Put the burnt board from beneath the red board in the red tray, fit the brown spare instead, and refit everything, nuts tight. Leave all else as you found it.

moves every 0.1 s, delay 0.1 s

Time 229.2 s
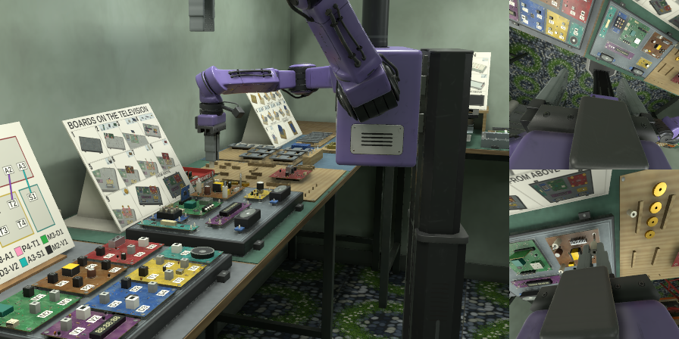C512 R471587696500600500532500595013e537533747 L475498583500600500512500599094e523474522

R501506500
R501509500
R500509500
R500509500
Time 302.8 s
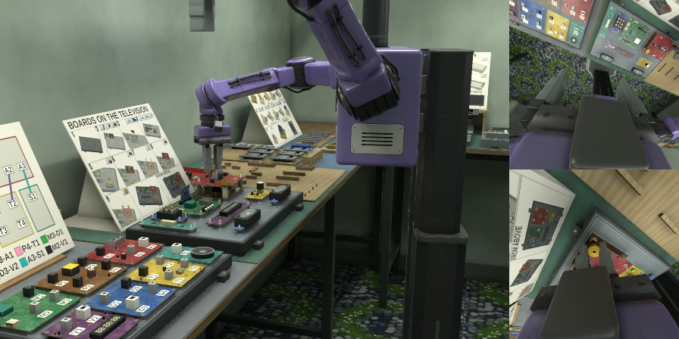C512 R471596696500600500593500536021e536528747 L475498583500600500512500599094e523474522

hold
hold
hold
hold
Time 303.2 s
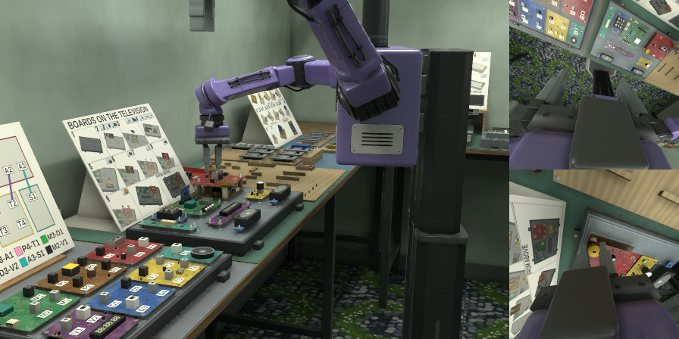C512 R471596696500600500599500517021e536527747 L475497583500600500512500599094e523474522

R500500500500500500512
hold
R500500500500497500500
R500500500500484500500e502504501
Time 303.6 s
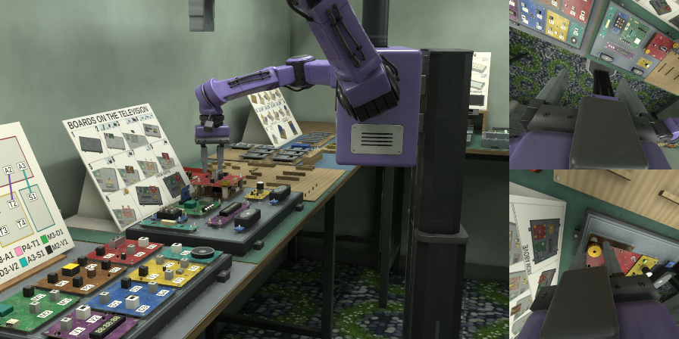C512 R471596696500600500599500517033e536527747 L475498583500600500512500599094e523474522

R500500500500468500500
R500500500500448500500
R500500500500433500500e501508500
R500500500500423500500
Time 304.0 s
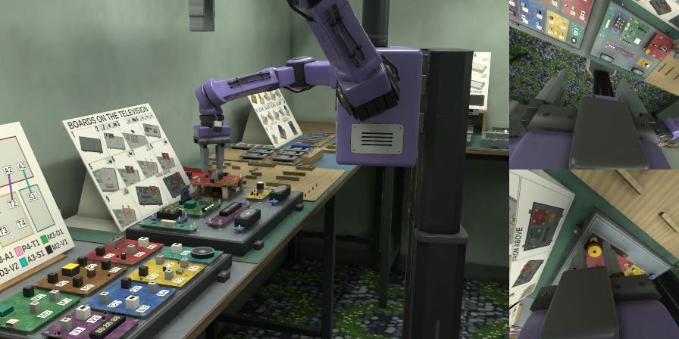C512 R471596696500600500587500550033e536528747 L475498583500600500512500599094e523474522

R500500500500419500500e501509500
R500500500500417500500
R501500500500417500500e503509501
R500500500500417500500
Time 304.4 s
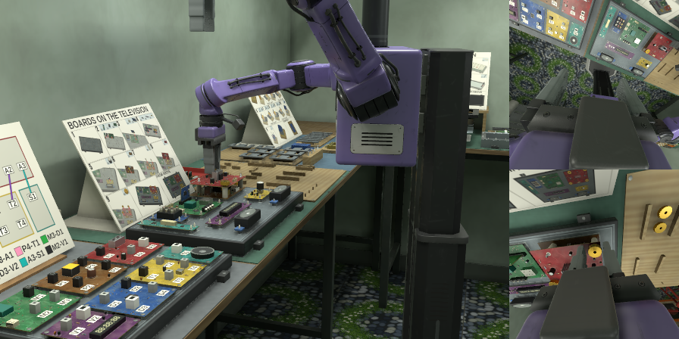C512 R470596696500600500518500598033e536530747 L475498583500600500512500599094e523474522

R501500500500417500500e502510500
R500500500500417500500
R500500500500417500500
R500500500500417500500e502509500
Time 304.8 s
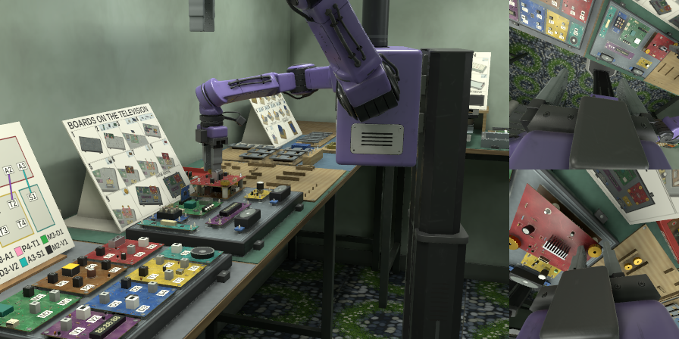C512 R471596696500600500434500575033e537533747 L475498583500600500512500599094e523474522

R500500500500417500500
R500500500500417500500
R500500500500417500500e501508499
R500500500500417500500
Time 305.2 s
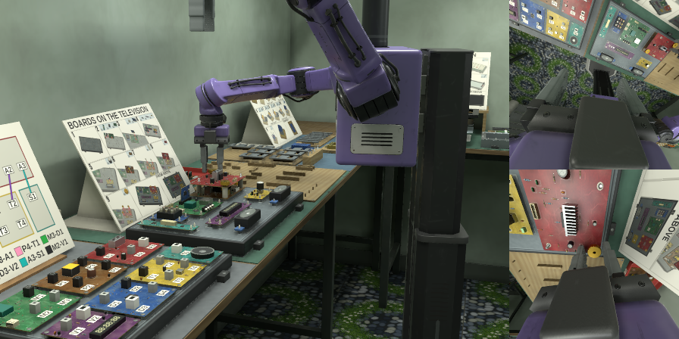C512 R471596696500600500400500495033e537535747 L475497583500600500512500599094e523474522

R500500500500417500500e503510500
R500500500500417500500
R500500500500417500500e501508499
R500499500500418500500
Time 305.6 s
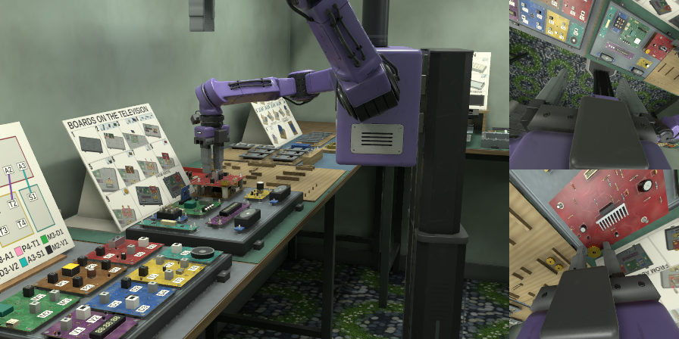C512 R471596696500600500441500419033e537538747 L475498583500600500512500599094e523474522

R500500500500418500500e502510499
R500500500499417500500
R500500500499418500500
R500500500500426500500e502509499
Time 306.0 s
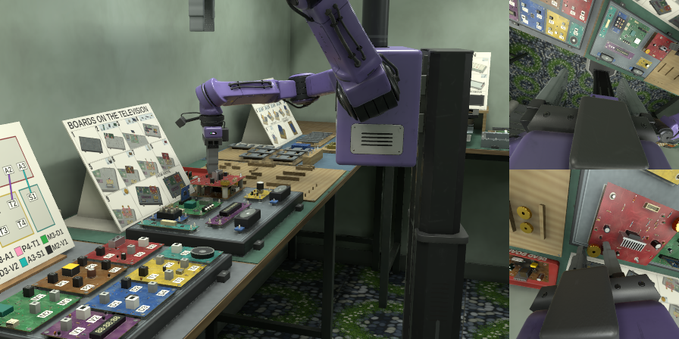C512 R471596696500600500526500404033e538540746 L475497583500600500512500599094e523474522

R500500500500438500500
R500500499500459500500
R500500500500477500467
hold
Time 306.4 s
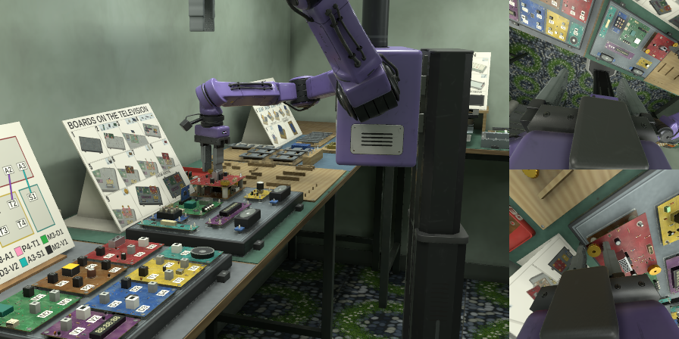C512 R471596696500600500579500438033e538542746 L475498583500600500512500599094e523474522

hold
R501500500500500500500
R501500500500503500500
R501500500500516500500
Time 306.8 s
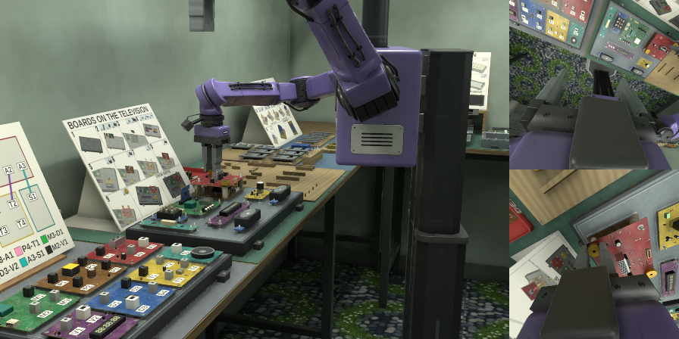C512 R470596696500600500582500442021e538542746 L475498583500600500512500599094e523474522

R501500500500533500500
R501500500500553500500e500496501
R501500500500568500500
R501500500500578500500e500495501
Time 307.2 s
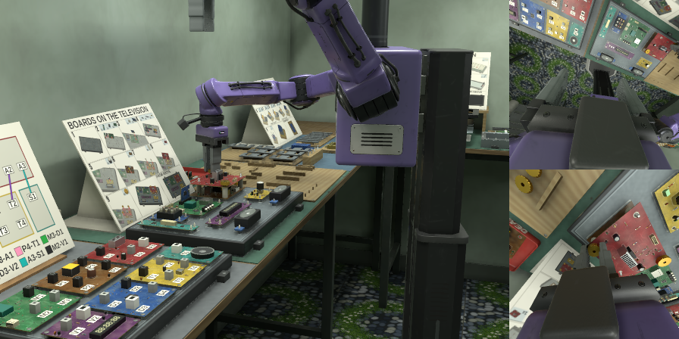C512 R470596696500600500556500417021e538541746 L474498583500600500512500599094e523474522

R501500500500582500500
R501500499500583500500
R501500499500583500500e499493501
R501500499500583500500
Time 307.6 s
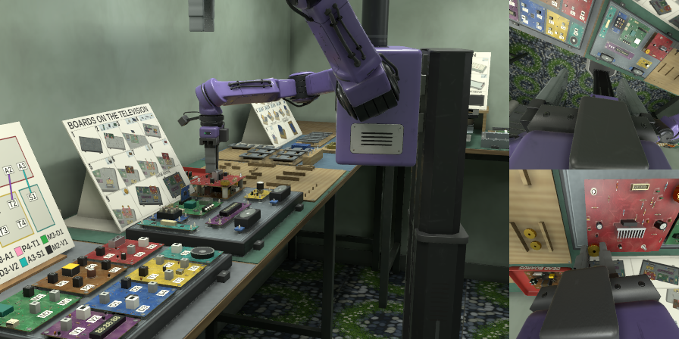C512 R470596696500600500473500404021e538539746 L474498583500600500512500599094e522474522

R501500499500584500500
R501500498500584500500e499493501
R501500498500584500500
R501500498500584500500e500495501
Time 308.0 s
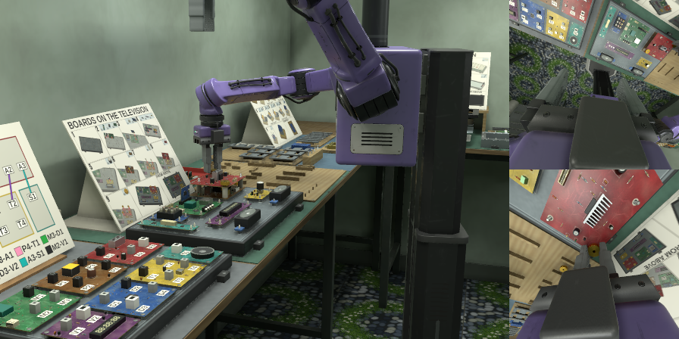C512 R471596697500600500408500461021e538536747 L475498584500600500512500599094e522474522

R500500498500584500500
R500500498500584500500e500494501
R500500498500583500500
R500500498500583500500e500494501
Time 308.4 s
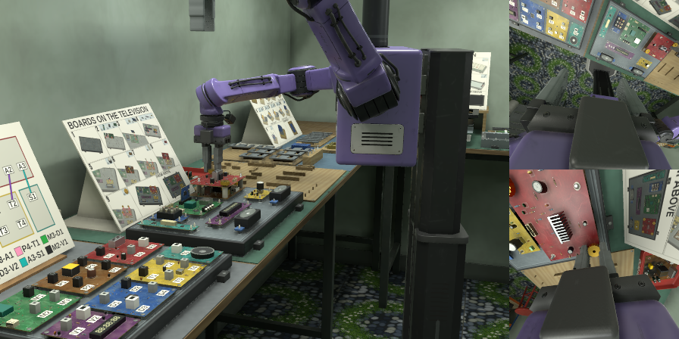C512 R471596697500600500412500547021e537534747 L475497584500600500512500599094e523474522

R499500498500583500500
R499500498500584500500
R499500499500584500500e499494500
R499500499500584500500
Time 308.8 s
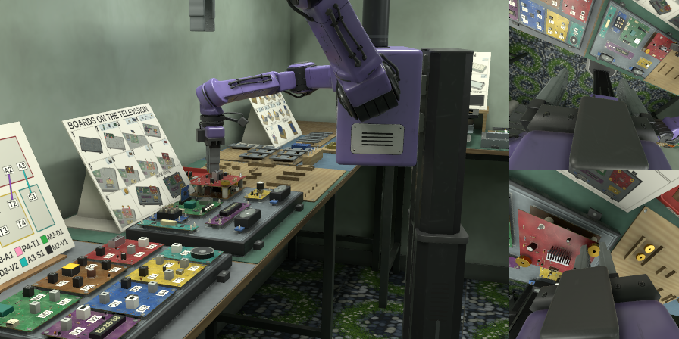C512 R471596696500600500482500598021e537532747 L475497584500600500512500599094e523474522

R499500499500584500500
R499500499500584500500e499494500
R499500500500582500500
R499500500500574500500
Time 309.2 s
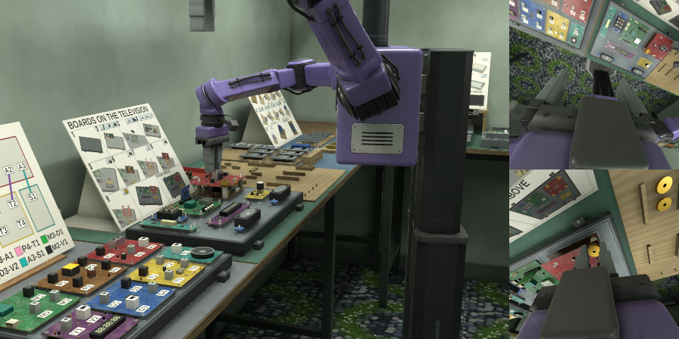C512 R471596696500600500566500575021e537529747 L475498583500600500512500599094e523474522

R499500500500562500500
R499500500500542500500
hold
hold
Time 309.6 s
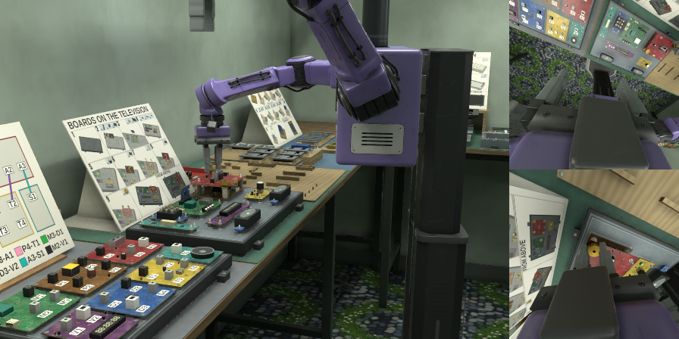C512 R471596696500600500598500521021e536527747 L475497583500600500512500599094e523474522

hold
hold
hold
R500500500500500500512
hold
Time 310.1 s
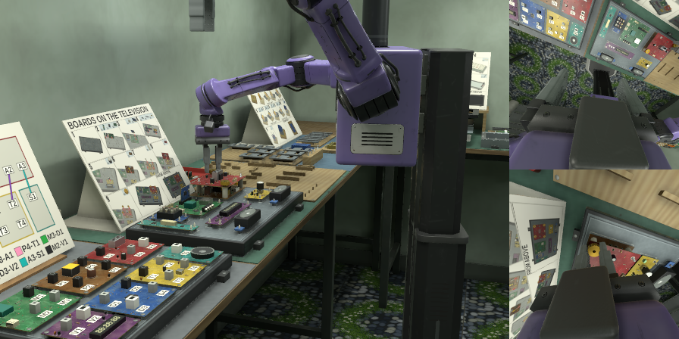C512 R471596696500600500599500517021e536527747 L475497583500600500512500599094e523474522

R500500500
hold
R500500500500492500500e499504499
R500500500500477500500
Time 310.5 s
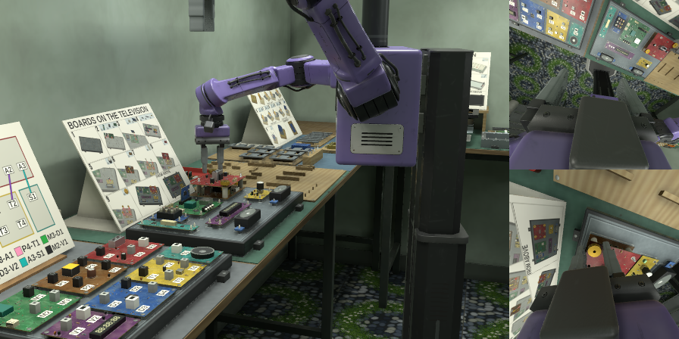C512 R471596696500600500599500517033e536527747 L475498583500600500512500599094e523474522

R500500500500457500500
R500500500500439500500e501508500
R500500500500427500500
R501500500500421500500
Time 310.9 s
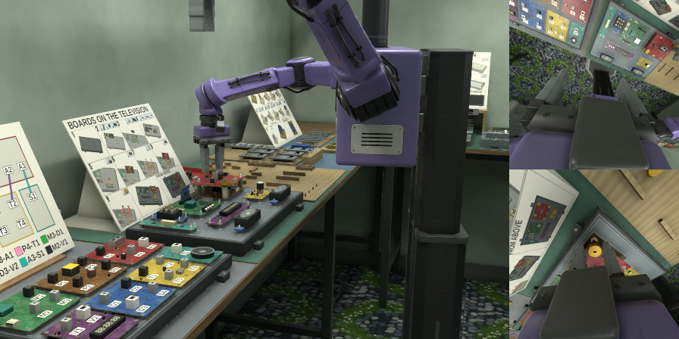C512 R471596696500600500581500558033e536528747 L475497583500600500512500599094e523474522

R500500500500418500500e501508500
R500500500500417500500
R500500500500417500500e503510501
R500500500500417500500
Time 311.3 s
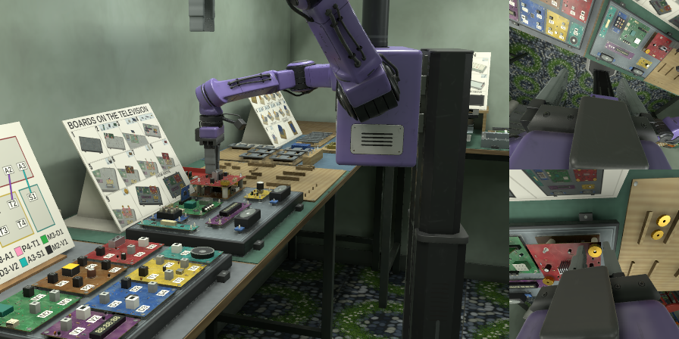C512 R471596696500600500507500600033e537531747 L475498583500600500512500599094e523474522

R500500500500417500500e502510500
R500500500500417500500
R500500500500417500500
R500500500500417500500e502509500
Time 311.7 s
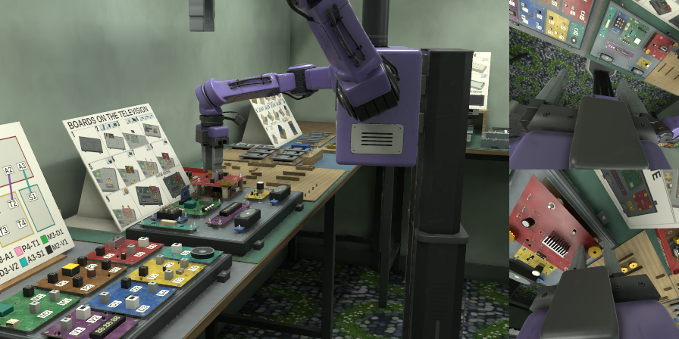C512 R471596696500600500426500567033e537533747 L475498583500600500512500599094e523474522

R500500500500417500500
R500500500500417500500
R500500500500417500500e502508500
R500500500500417501500
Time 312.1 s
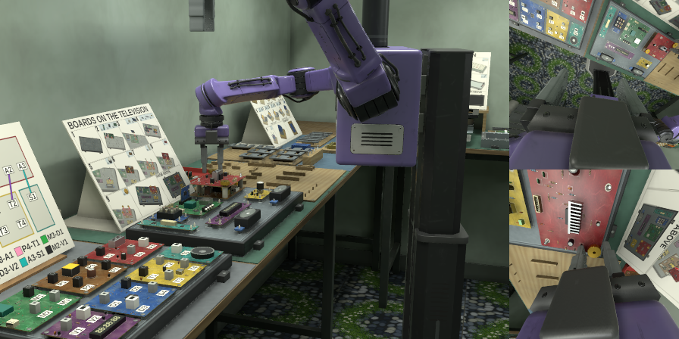C512 R471596696500600500401500484033e537536747 L475498583500600500512500599094e523474522

R501500500500417500500e502510499
R500500500500417500500
R500500500500417500500
R500500500500417500500e502510499
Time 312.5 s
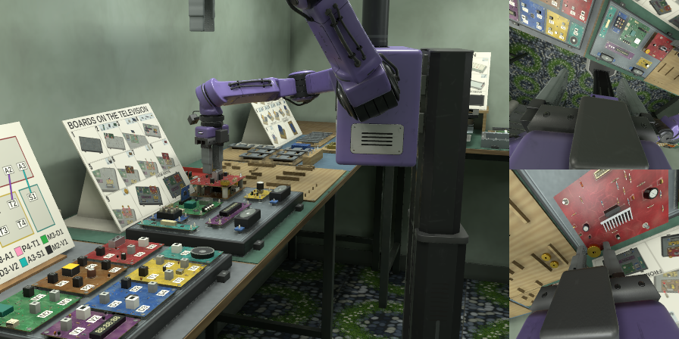C512 R471596696500600500451500413033e538538747 L475497583500600500512500599094e523474522

R500500500500417500500
R500500500500417500500
R500500500500423500500e502509499
R500500500500431500500
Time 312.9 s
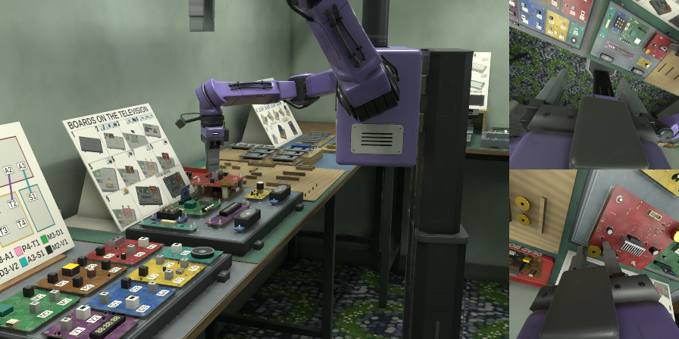C512 R471596696500600500537500407033e538541746 L475498583500600500512500599094e523474522

R500500500500448500500
R500500500500468500500
R500500500500485500467
hold
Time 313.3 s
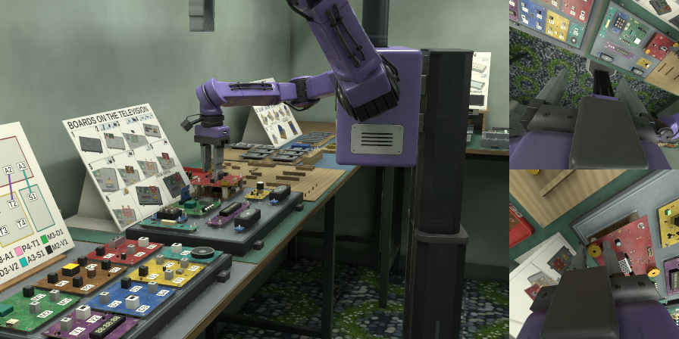C512 R470596696500600500580500440028e538542746 L475498583500600500512500599094e523474522

hold
hold
R500500500500509500500
R500500500500524500500
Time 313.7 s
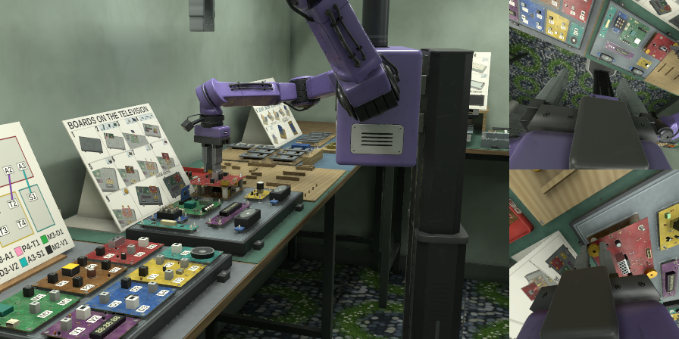C512 R470596696500600500582500442021e538542746 L475498583500600500512500599094e523474522

R501500500500543500500e500497501
R501500500500561500500
R501500500500573500500e500496501
R501500500500580500500
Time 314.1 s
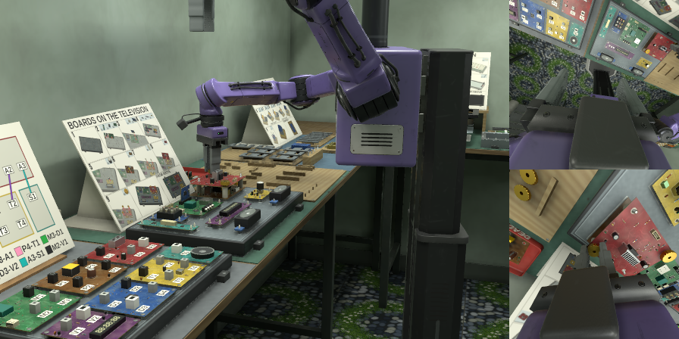C512 R470596696500600500547500412021e538541746 L474498583500600500512500599094e523474522

R501500499500582500500
R501500499500583500500e499493501
R501500499500583500500
R501500499500583500500
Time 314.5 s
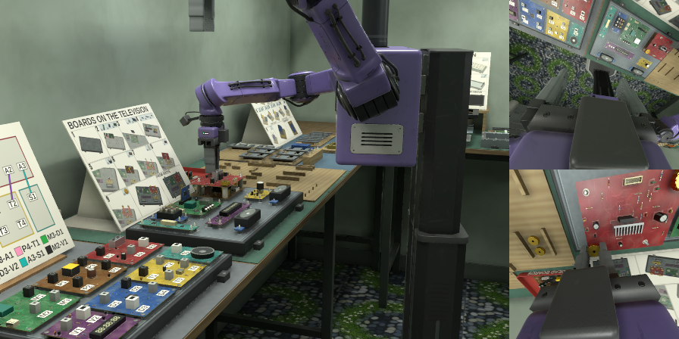C512 R470596696500600500462500407021e538539746 L474498584500600500512500599094e523474522

R501500499500583500500e499492501
R501500498500583501500
R501500498500583501500e500495501
R500500498500583500500
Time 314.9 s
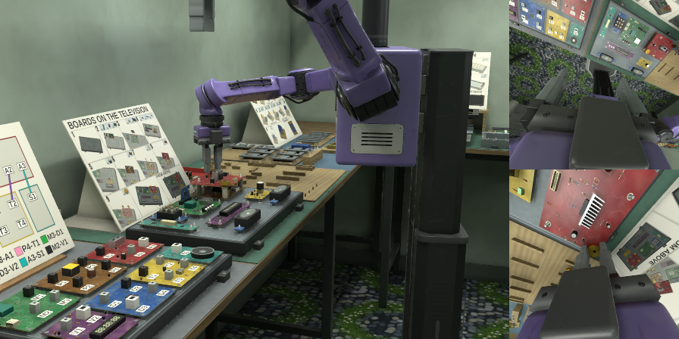C512 R471596697500600500404500472021e537536747 L475498584500600500512500599094e522474522

R500500498500583500500
R500500498500583500500e498492500
R500500498500583500500
R500500498500583501500e499494500
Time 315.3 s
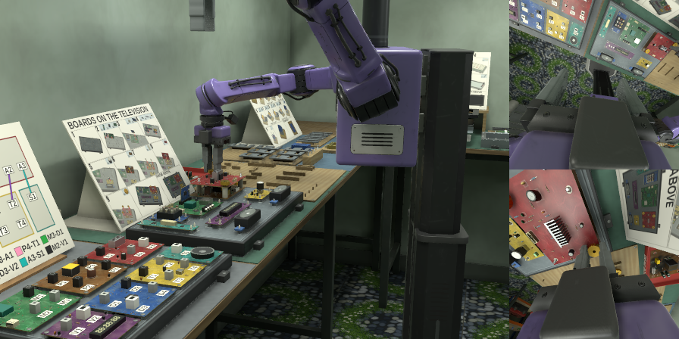C512 R471596697500600500418500558021e537534747 L475497584500600500512500599094e523474522

R499500498500583501500
R499500499500583501500e499494500
R499500499500583501500
R499500499500583500500e499494500
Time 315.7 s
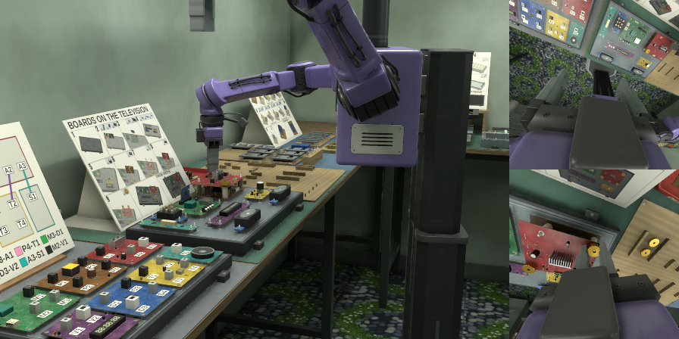C512 R471596696500600500494500600021e537531747 L475497584500600500512500599094e523474522

R499500499500583500500
R499500499500583500500e498495499
R499500500500578500500
R499500500500569500500
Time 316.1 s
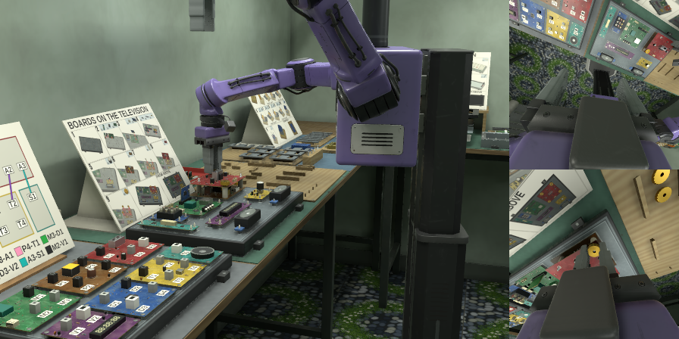C512 R471596696500600500574500567021e536529747 L475497583500600500512500599094e523474522

R499500500500552500500
R499500500500531500500
hold
R500500500500505500500
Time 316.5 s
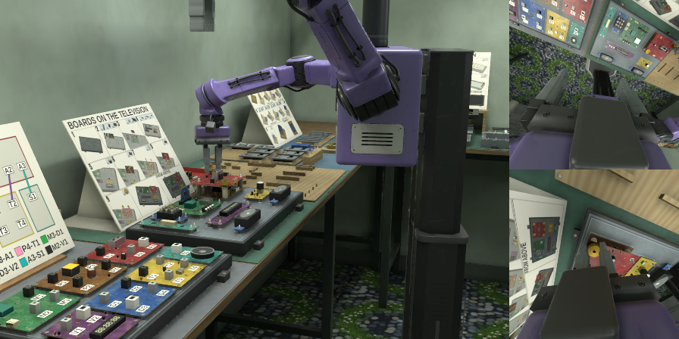C512 R471596696500600500598500519021e536527747 L475497583500600500512500599094e523474522

hold
hold
hold
R500500500500500500512
hold
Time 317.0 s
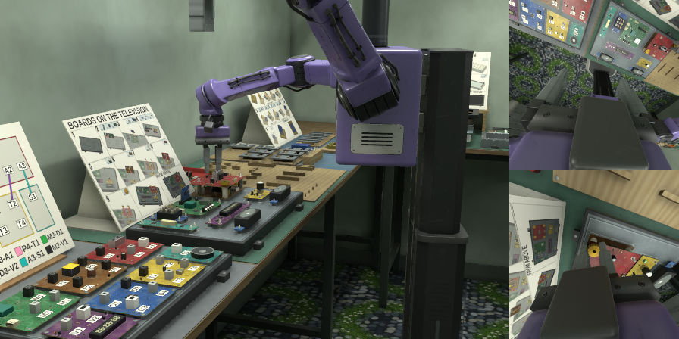C512 R471596696500600500599500516021e536527747 L475498583500600500512500599094e523474522

hold
hold
R500500500500497500500e499504499
R500500500500484500500e502505501
R500500500500467500500
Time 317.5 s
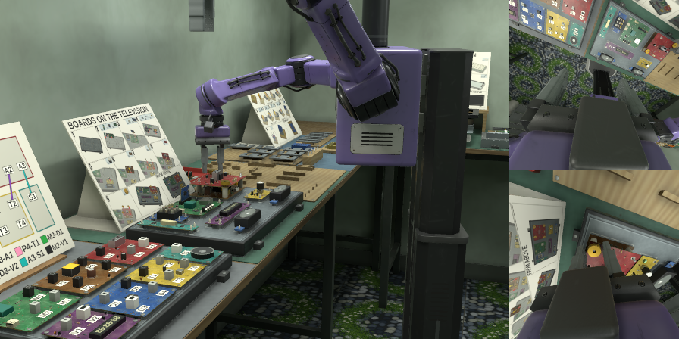C512 R471596696500600500599500517033e536527747 L475498583500600500512500599094e523474522

R500500500500447500500
R500500500500433500500e501508500
R500500500500423500500
R500500500500419500500
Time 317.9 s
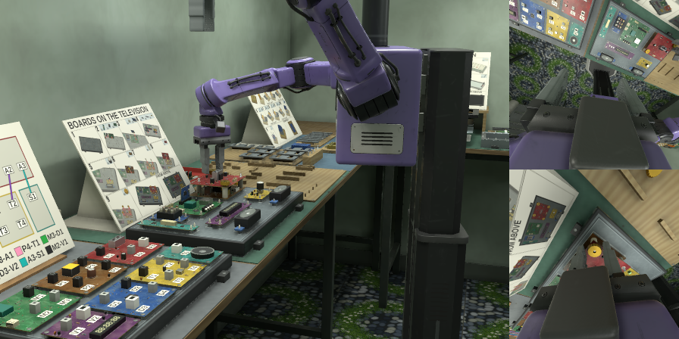C512 R471596696500600500581500559033e536528747 L475498583500600500512500599094e522474522

R500500500500418500500e501508500
R500500500500417500500
R500500500500417500500e503510501
R500500500500417500500
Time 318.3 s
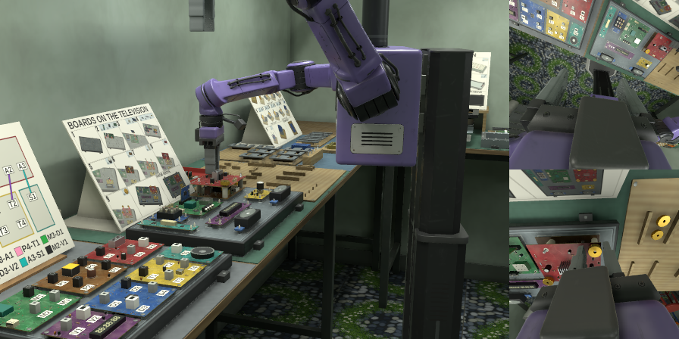C512 R471596696500600500507500600033e537531747 L475498583500600500512500599094e523474522

R500500500500417500500
R500500500500417500500e502509500
R500500500500417500500
R500500500500417500500
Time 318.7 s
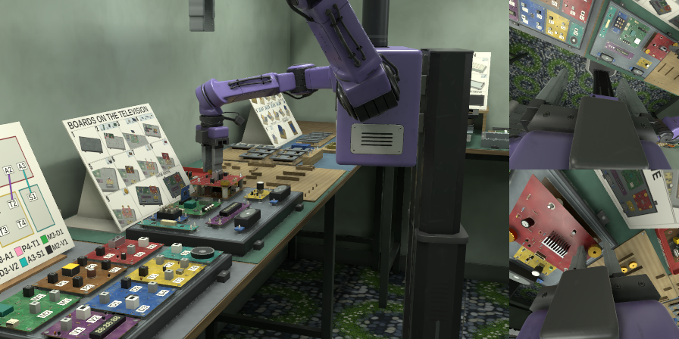C512 R471596696500600500426500567033e537533747 L475497583500600500512500599094e523474522

R500500500500417500500e502508500
R500500500500417500500
R500500500500417500500e501509499
R500500501500418500500
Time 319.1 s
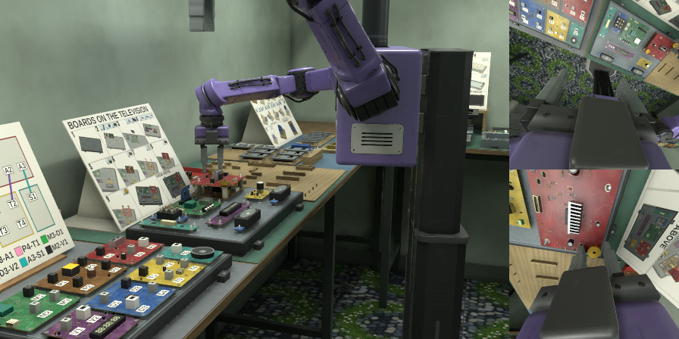C512 R471596696500600500401500484033e537536747 L475498583500600500512500599094e523474522

R500500500500418500500e501508499
R500500500500417500500
R500500500500417500500e502510499
R500500500500417500500
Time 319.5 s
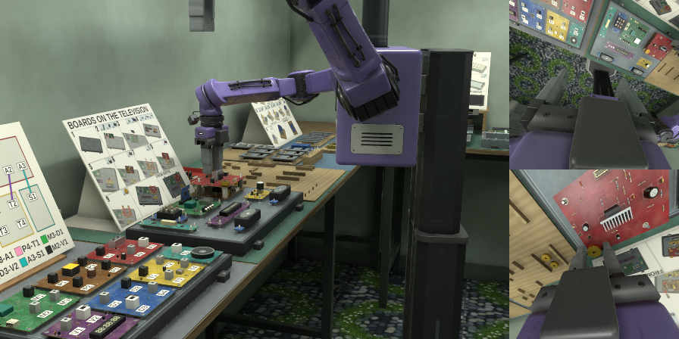C512 R471596696500600500450500413033e537538746 L475498583500600500512500599094e523474522

R500500500500417500500e502510499
R500500500499419500500
R501500499499426500500e502509499
R500500500500438500500
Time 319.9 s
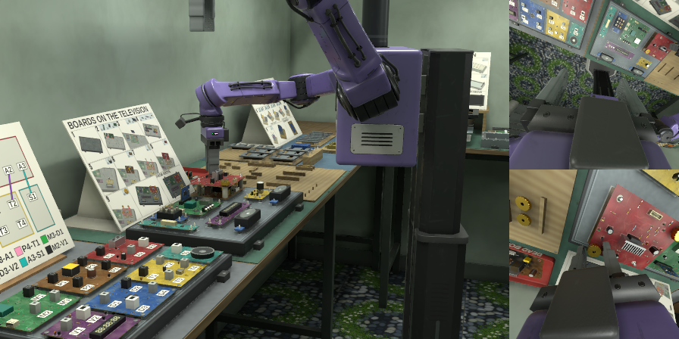C512 R470596696500600500537500407033e538541746 L475498583500600500512500599094e523474522

R501500500500458500500
R500500500500477500467
hold
hold
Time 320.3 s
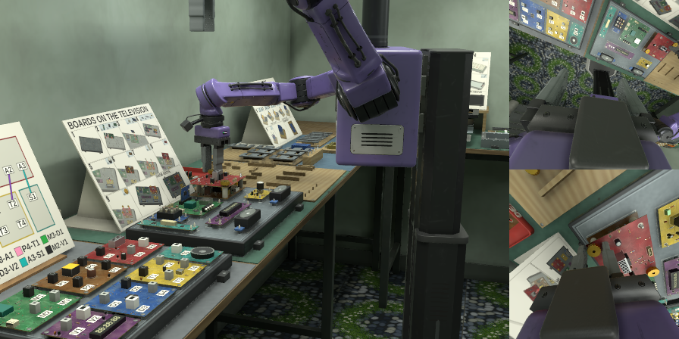C512 R471596696500600500580500440022e538542746 L475498583500600500512500599094e523474522

hold
R500500500500503500500
R500500500500516500500
R500500500500532500500e500499500
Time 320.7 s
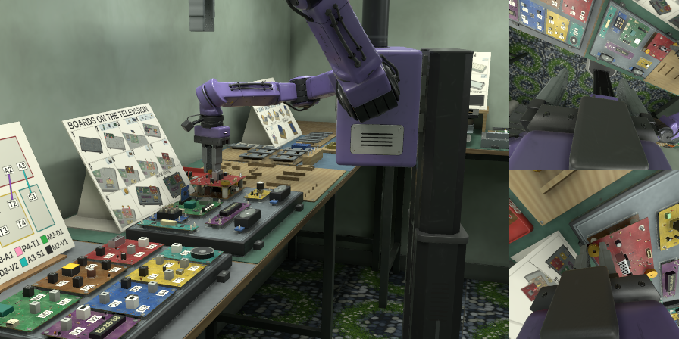C512 R471596696500600500581500442021e538542746 L475498583500600500512500599094e523474522

R500500500500552500500
R501500500500567500500
R501500500500576500500e499493501
R501500500500580500500
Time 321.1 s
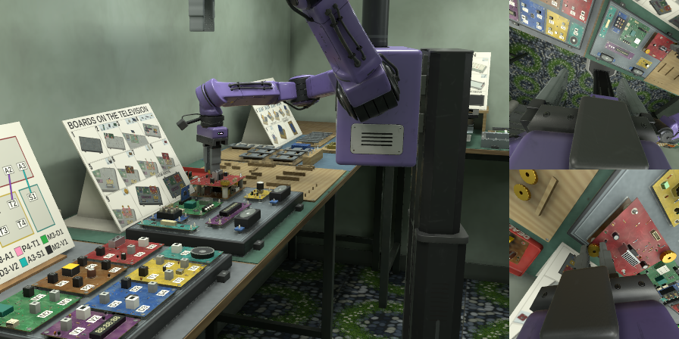C512 R470596696500600500548500412021e538541746 L475498583500600500512500599094e523474522

R501500499500581500500
R501500499500581500500e499493501
R501500499500581500500
R501500499500581500500e500496501
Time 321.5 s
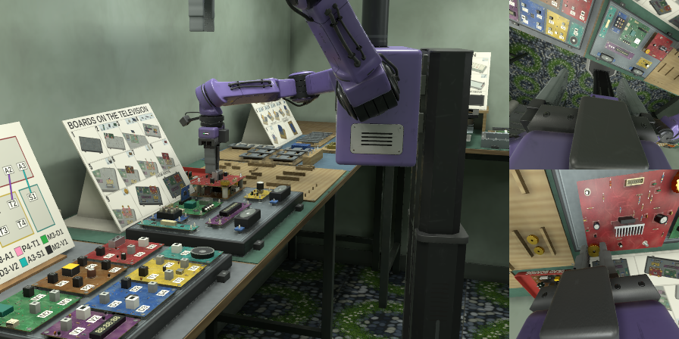C512 R470596696500600500464500407021e538538747 L475498584500600500512500599094e523474522

R501500499500581500500
R501500499500581500500
R500500498500581500500e498493500
R500500498500582500500
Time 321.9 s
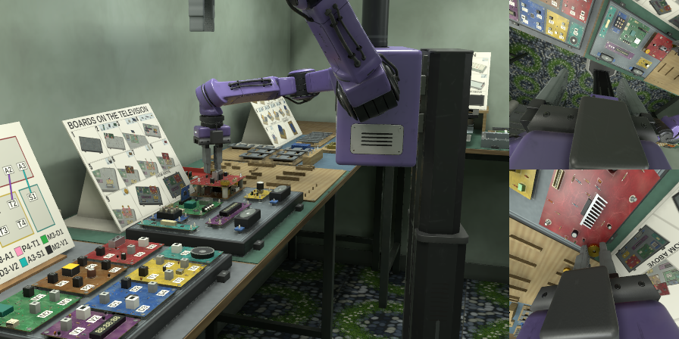C512 R471596697500600500405500468021e538536747 L475498584500600500512500599094e523474522

R500500498500582500500e499496500
R500500498500582500500
R500500498500581500500
R499500498500581500500e498492500
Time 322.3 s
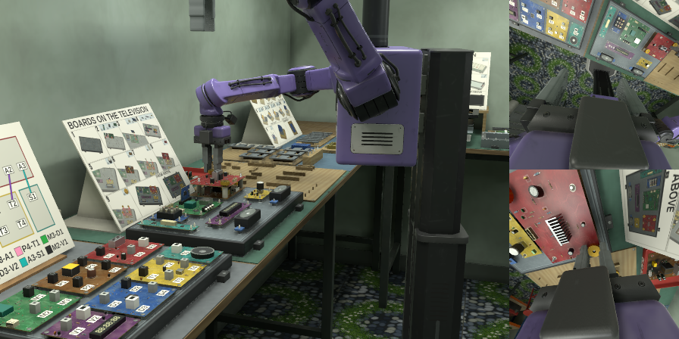C512 R471596697500600500415500553021e537534747 L475497584500600500512500599094e522474522

R499500498500581500500
R499500499500582500500e499495500
R499500499500582500500
R499500499500580500500
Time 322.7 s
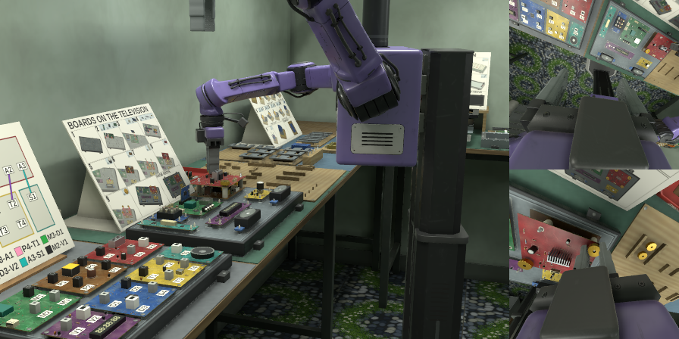C512 R471596696500600500486500599021e537531747 L475497584500600500512500599094e523474522

R499500499500573500500e499493500
R499501499500562500500
R499500500500542500500
hold
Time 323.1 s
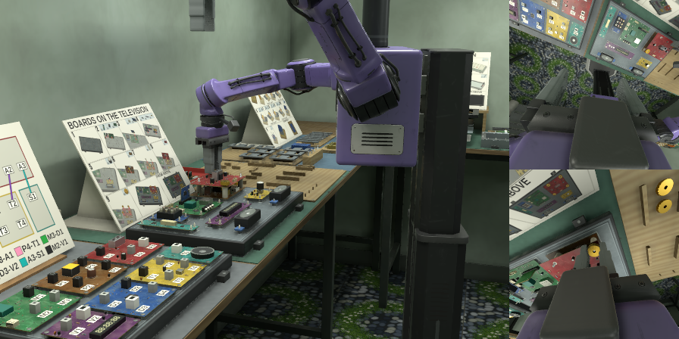C512 R471596696500600500561500579021e536529747 L475497583500600500512500599094e523474522

hold
hold
hold
hold
